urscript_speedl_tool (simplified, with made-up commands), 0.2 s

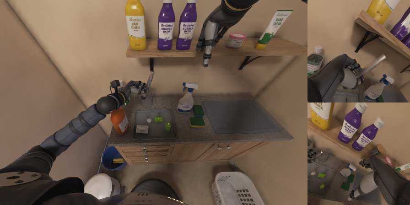R 163 144 350, 0 100 0, 14 0 99, 96, tips 15 -12 123, 21 106 124, 4 106 125, -13 107 122, -28 104 102. L -41 356 431, 90 33 29, 28 9 -96, 16, tips 15 -31 124, 21 -63 125, 4 -62 125, -12 -61 122, -28 -59 109. Base. Head 8 47. Camera 1520, 0 74 68, 100 0 0

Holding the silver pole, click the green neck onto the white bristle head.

right: speedl(in_tool([0.000, 0.000, 0.000, 0.00, 0.00, 0.00]), a=5)
right: rq_move(0)
right: set_thumb([0.000, 0.000, 0.000])
right: set_index([0.000, 0.000, 0.000])
right: set_middle([0.000, 0.000, 0.000])
right: set_ring([0.000, 0.000, 0.000])
right: set_little([0.000, 0.000, 0.000])
left: speedl(in_tool([0.109, 0.001, -0.059, 0.00, 0.69, -0.18]), a=5)
left: rq_move(251)
left: set_thumb([0.000, 0.000, 0.000])
left: set_index([0.000, 0.000, 0.000])
left: set_middle([0.000, 0.000, 0.000])
left: set_ring([0.000, 0.000, 0.000])
left: set_little([0.000, 0.000, 0.000])
set_base([0.000, 0.000, 0.00])
set_head([0.00, 0.00])
